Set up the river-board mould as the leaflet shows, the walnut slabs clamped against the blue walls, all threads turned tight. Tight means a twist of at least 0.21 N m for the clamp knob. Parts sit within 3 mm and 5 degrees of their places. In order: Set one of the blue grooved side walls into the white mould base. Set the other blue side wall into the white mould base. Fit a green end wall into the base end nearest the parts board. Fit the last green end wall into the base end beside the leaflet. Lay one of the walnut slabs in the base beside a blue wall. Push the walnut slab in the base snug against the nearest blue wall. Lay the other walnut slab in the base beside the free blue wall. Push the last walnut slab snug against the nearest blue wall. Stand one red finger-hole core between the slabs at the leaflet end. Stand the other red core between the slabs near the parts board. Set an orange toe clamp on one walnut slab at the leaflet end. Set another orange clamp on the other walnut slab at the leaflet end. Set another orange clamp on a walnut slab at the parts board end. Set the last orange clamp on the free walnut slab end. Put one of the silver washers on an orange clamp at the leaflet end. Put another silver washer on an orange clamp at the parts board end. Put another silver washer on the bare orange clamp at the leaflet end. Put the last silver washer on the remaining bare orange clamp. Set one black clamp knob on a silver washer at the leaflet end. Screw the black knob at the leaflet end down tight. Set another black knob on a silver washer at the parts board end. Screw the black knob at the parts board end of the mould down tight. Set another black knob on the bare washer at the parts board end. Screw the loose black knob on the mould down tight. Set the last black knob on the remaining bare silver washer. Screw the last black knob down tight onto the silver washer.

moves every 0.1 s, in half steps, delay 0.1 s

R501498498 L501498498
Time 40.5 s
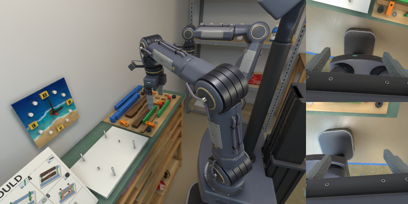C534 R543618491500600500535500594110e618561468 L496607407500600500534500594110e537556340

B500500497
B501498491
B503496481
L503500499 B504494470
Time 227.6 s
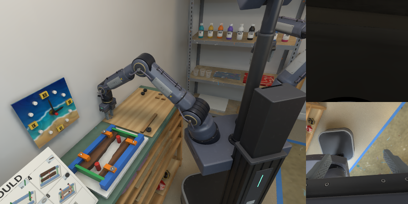C534 R658618512500600500598500520110e678561436 L416681478489599505546500589033e484582448

hold
L503498499500500500467
hold
hold
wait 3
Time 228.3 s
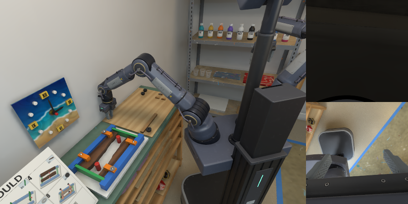C534 R658618512500600500598500520110e678561436 L416682478489599505546500589023e484582448

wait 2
L499486493
L499474484
L494462457
L490462429
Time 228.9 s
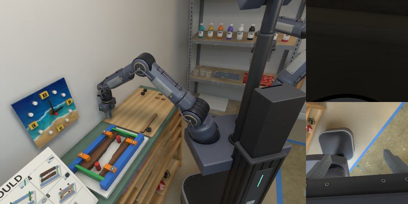C534 R658618512500600500598500520110e678561436 L416679477489599505546500589022e485581447

L485464406
L484472395
L483474392
L481476391
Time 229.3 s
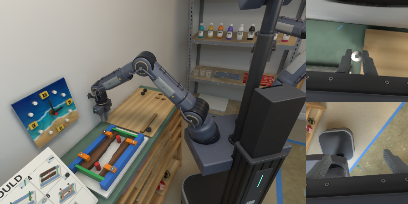C534 R658618512500600500598500520110e678561436 L413672459489599505546500589022e486577439

L481474391
L481476391
L482474389
L483476392
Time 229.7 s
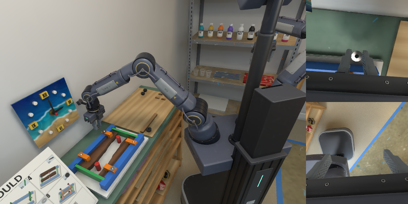C534 R658618512500600500598500520110e678561436 L409667436489599506546500589022e486576430

L482474389
L481476391
L483476392
L482476394
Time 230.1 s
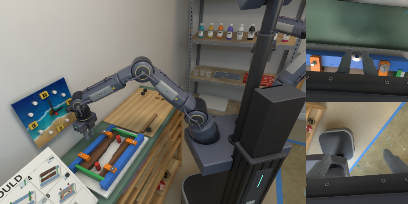C534 R658618512500600500598500520110e678561436 L405663414490599506546500589022e484578423

L485484406
L488494423
L494506448
L497510474
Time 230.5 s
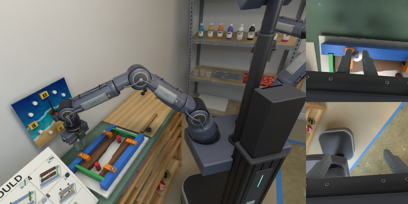C534 R658618512500600500598500520110e678561436 L402660394490599506546500589022e479583416

L500508491
hold
hold
hold
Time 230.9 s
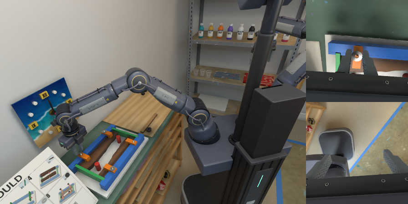C534 R658618512500600500598500520110e678561436 L401661391489599505546500589022e478584415

hold
hold
L504498502
L503498504
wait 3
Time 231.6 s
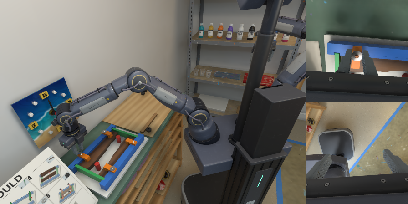C534 R658618512500600500598500520110e678561436 L401661391489599505546500589022e478584415

L503502499
L504506497501500498500
L504508497
L503510499
L502510501
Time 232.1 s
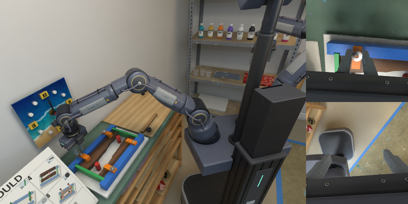C534 R658618512500600500598500520110e678561436 L401663391490599506546499589022e478585415

L502510501
L502510501
L503508499
hold
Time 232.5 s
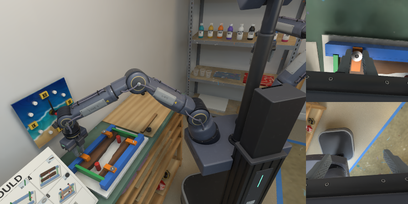C534 R658618512500600500598500520110e678561436 L401665391490599506546499589022e477585415

hold
hold
L502498501500500500511
hold
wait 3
